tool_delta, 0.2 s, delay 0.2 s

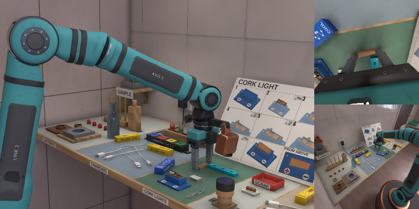R 154 477 1264, 0 100 1, 71 0 71, 60. Camera 491, 0 22 98, 100 -1 0

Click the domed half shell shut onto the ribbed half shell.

R500500500500499500486
